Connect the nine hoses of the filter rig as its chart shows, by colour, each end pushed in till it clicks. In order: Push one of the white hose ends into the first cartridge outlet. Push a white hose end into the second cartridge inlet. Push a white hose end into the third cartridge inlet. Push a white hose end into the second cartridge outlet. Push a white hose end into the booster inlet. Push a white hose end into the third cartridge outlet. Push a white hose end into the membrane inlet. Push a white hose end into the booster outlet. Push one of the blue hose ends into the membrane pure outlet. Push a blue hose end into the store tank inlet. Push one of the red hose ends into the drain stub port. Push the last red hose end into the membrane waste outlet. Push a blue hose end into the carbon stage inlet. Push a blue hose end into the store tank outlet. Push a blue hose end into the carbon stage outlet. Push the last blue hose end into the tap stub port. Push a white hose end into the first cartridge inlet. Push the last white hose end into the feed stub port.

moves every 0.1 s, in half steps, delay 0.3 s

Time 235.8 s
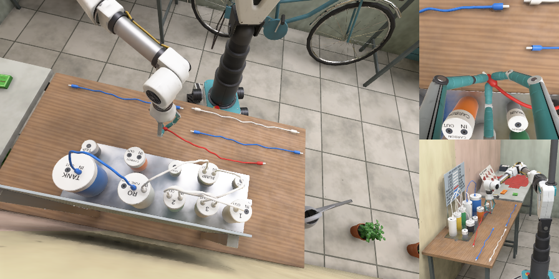C567 R479699340498600505576505435009t500491696i511505698m490505698e425602406

R512476453467528472500
R516478452467528472500i480496492
R522482450465528474500
R529486447465528476500t500501500
R535494446463526475500
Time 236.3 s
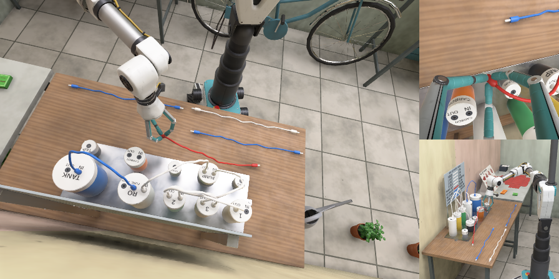C567 R479693329518597483560475424009t500491697i511505698m490505698e420604419

R539506442464524477500i480497492
R539520442468522482500
R536532450477514487500
R531538460487508492500i479497492
R524538473
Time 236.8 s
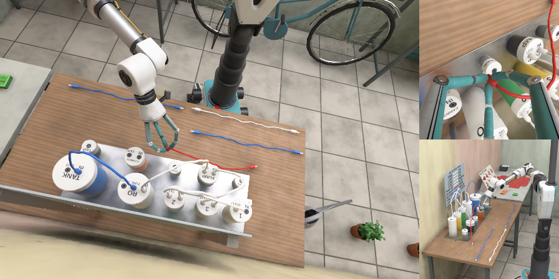C567 R485691316528585456538448423009t500491697i511505698m490505698e418606424

R516532482
R511522489t500501500m519496493
hold
Rm520496493
Rm520496492
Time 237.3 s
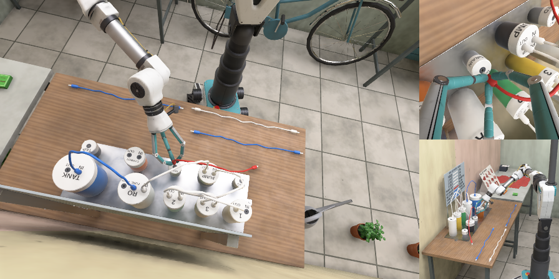C567 R491698307529579446530439427009t500491697i511505698m490505698e421608417

hold
hold
hold
R502498500
R500500498
